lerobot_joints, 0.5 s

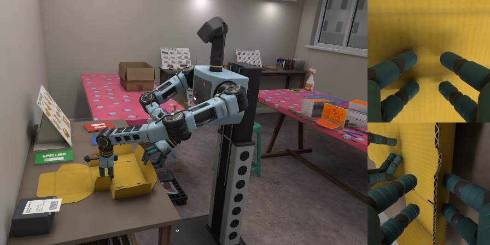R joints 61 5 -109 108 11 -100 -69, 382 53 72, 75 -1 -66, -66 0 -75, 24, tips 18 -19 131, 19 21 131, -19 21 131, -19 -18 131. L joints 70 9 -90 45 -89 64 -57, 572 33 23, 1 -26 -96, -1 -96 26, 23, tips 19 19 131, 19 -20 132, -19 -19 131, -19 19 131. Torso joints 693. Base. Camera 703 1252 729, -36 -87 -34, -93 36 6
{"right_j1.pos": 60.8, "right_j2.pos": 4.6, "right_j3.pos": -108.8, "right_j4.pos": 108.4, "right_j5.pos": 10.6, "right_j6.pos": -100.2, "right_j7.pos": -69.2, "right_grip.pos": 22, "right_thumb_x.pos": 18.5, "right_thumb_y.pos": -19.3, "right_thumb_z.pos": 131.4, "right_index_x.pos": 18.6, "right_index_y.pos": 21.4, "right_index_z.pos": 131.4, "right_middle_x.pos": -18.6, "right_middle_y.pos": 21.2, "right_middle_z.pos": 131.5, "right_ring_x.pos": -18.6, "right_ring_y.pos": -18.5, "right_ring_z.pos": 130.9, "left_j1.pos": 69.7, "left_j2.pos": 8.7, "left_j3.pos": -90.2, "left_j4.pos": 45.3, "left_j5.pos": -89.3, "left_j6.pos": 64.4, "left_j7.pos": -56.6, "left_grip.pos": 20, "left_thumb_x.pos": 18.6, "left_thumb_y.pos": 19.2, "left_thumb_z.pos": 130.9, "left_index_x.pos": 18.6, "left_index_y.pos": -19.6, "left_index_z.pos": 131.7, "left_middle_x.pos": -18.6, "left_middle_y.pos": -18.5, "left_middle_z.pos": 130.9, "left_ring_x.pos": -18.6, "left_ring_y.pos": 19.2, "left_ring_z.pos": 131.1, "t1.pos": 693.2, "forward.pos": 0.0, "left.pos": 0.0, "turn_left.pos": 0.0}

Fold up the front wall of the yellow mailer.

{"right_j1.pos": 63.5, "right_j2.pos": 6.5, "right_j3.pos": -105.2, "right_j4.pos": 100.1, "right_j5.pos": 14.1, "right_j6.pos": -89.9, "right_j7.pos": -74.5, "right_grip.pos": 17, "right_thumb_x.pos": 18.5, "right_thumb_y.pos": -19.5, "right_thumb_z.pos": 131.5, "right_index_x.pos": 18.6, "right_index_y.pos": 16.8, "right_index_z.pos": 130.4, "right_middle_x.pos": -18.6, "right_middle_y.pos": 16.8, "right_middle_z.pos": 130.6, "right_ring_x.pos": -18.6, "right_ring_y.pos": -18.8, "right_ring_z.pos": 131.0, "left_j1.pos": 68.3, "left_j2.pos": 7.9, "left_j3.pos": -89.9, "left_j4.pos": 43.0, "left_j5.pos": -88.8, "left_j6.pos": 63.5, "left_j7.pos": -58.8, "left_grip.pos": 27, "left_thumb_x.pos": 18.6, "left_thumb_y.pos": 19.3, "left_thumb_z.pos": 130.3, "left_index_x.pos": 18.6, "left_index_y.pos": -26.5, "left_index_z.pos": 134.3, "left_middle_x.pos": -18.6, "left_middle_y.pos": -42.6, "left_middle_z.pos": 133.9, "left_ring_x.pos": -18.6, "left_ring_y.pos": 19.4, "left_ring_z.pos": 131.4, "t1.pos": 692.2, "forward.pos": 0.0, "left.pos": 0.1, "turn_left.pos": 0.0}
